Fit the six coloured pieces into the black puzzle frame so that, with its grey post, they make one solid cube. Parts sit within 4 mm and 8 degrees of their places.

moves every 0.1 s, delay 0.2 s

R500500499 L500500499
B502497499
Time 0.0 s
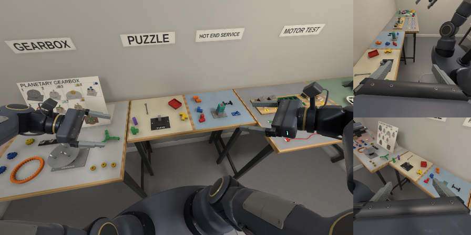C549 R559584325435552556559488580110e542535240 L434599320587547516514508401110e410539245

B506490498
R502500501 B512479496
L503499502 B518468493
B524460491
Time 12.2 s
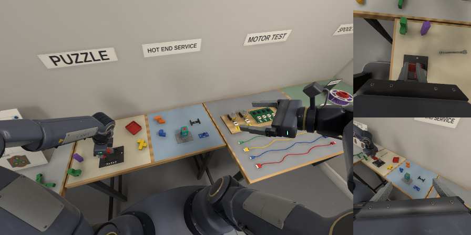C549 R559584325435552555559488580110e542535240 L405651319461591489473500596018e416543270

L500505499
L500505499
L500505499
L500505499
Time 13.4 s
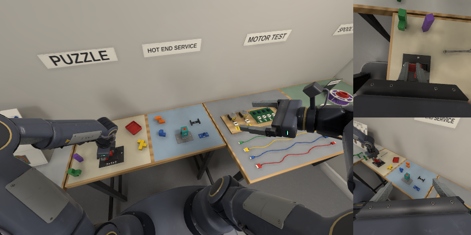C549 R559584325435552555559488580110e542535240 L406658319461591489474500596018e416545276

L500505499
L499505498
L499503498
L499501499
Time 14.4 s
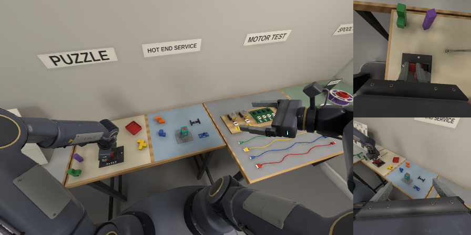C549 R559584325435552555559488580110e542535240 L405661319461591489473500596018e416546278

hold
hold
L502495500
L506486501
L510477503501501500513
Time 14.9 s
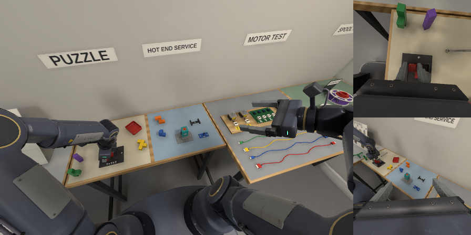C549 R559584325435552555559488580110e542535240 L405661319461591489473500596026e416546277

L514472505501503500500
L520476509500510500500
L527488514499520500500
L532496518500528500500
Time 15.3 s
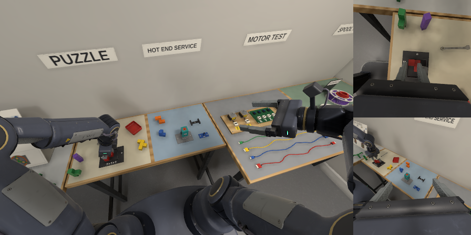C549 R559584325435552555559488580110e542535240 L412650322460591492480500598037e418543272

L534500519500532500500
L534500519500534500500
L535499519500535500500
L535499519501534500500
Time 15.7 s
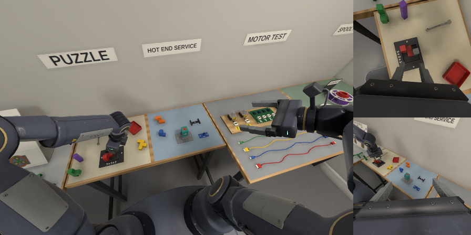C549 R559584325435552555559488580110e542535240 L426649330461591510526500597039e421542274

L535499518501534500500
L535499518500534500500
L535499518500534499500
L535499517500534499500
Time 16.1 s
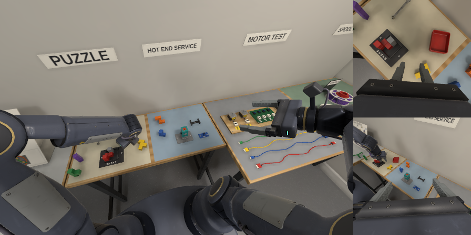C549 R559584325435552555559488580110e542535240 L442649339471591529571500570039e423543276

L535499516500533500500
L536499517500533500500
L536500516500533500500
L533501515500530499500
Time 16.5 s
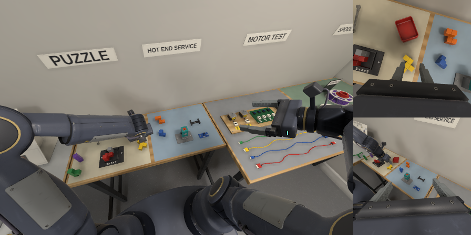C549 R559584325435552555559488580110e542535240 L456649346487591538595501532039e422545280

L530503514500524499500
L523507513501516500500
L517512512501509500500
L510511508
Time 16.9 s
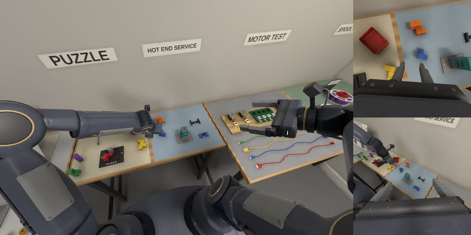C549 R559584325435552555559488580110e542535240 L469650353503592540600500492039e421550288

L504504503
hold
hold
hold
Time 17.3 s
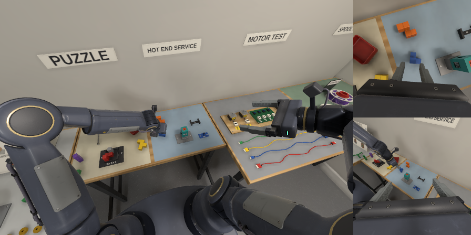C549 R559584325435552555559488580110e542535240 L473654356505591540599500487039e423553291

L500505502500501500500
L501511505
L501515507
L502514507
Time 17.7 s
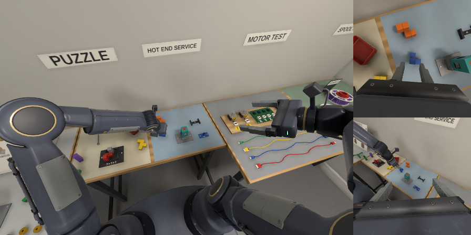C549 R559584325435552555559488580110e542535240 L474656357506591540599500486039e424554293

L502512505
L501508504
L500504502
hold
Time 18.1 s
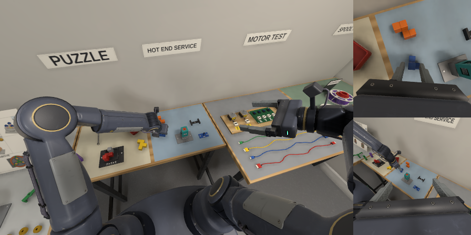C549 R559584325435552555559488580110e542535240 L474661360506591540599500486039e425557297

hold
L500500498500501500470
hold
L499500499
hold
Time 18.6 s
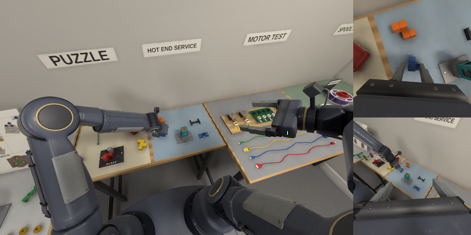C549 R559584325435552555559488580110e542535240 L474662360506591540599500485039e425558298

hold
L500499499
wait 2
L500488499
L499477498500498500500
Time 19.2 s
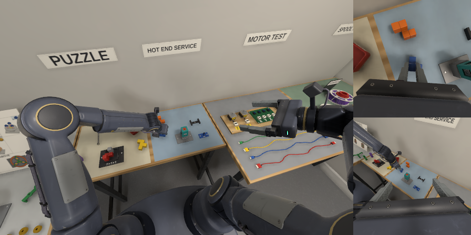C549 R559584325435552555559488580110e542535240 L474662360506591540599500485018e425558298

L495468496500493500500
L489466493500486500500
L479470488500476500500
L471480483500469500500
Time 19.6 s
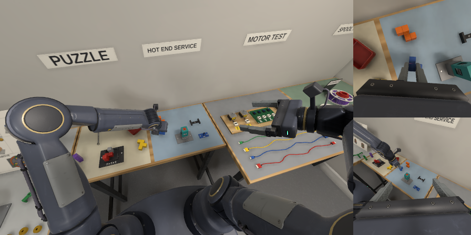C549 R559584325435552555559488580110e542535240 L472650359502591540600500496018e424552291

L466489480500466500500
L464495478500465500500
L464498477500465500500
L464499477500465501500
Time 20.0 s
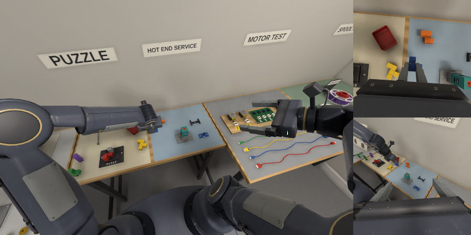C549 R559584325435552555559488580110e542535240 L458644351483592537590499543018e425546282

L465499477500465501500
L466499477500465500500
L465498476500465500500
L466498476499466500500
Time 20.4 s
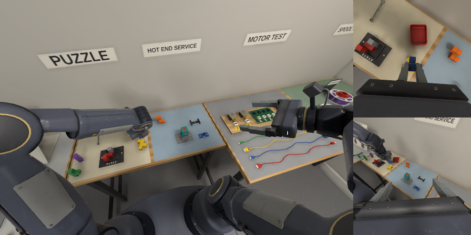C549 R559584325435552555559488580110e542535240 L443644341466591523555499583018e426543278

L466498475499465500500
L468499476500466500500
L470499477500469500500
L471499478500472500500
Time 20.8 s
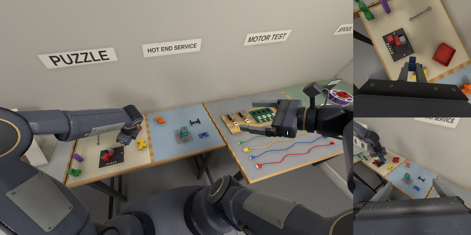C549 R559584325435552555559488580110e542535240 L429644331460592503507500600018e424542274

L475501482500480500500
L477505484500487500500
L486511490
L493514494
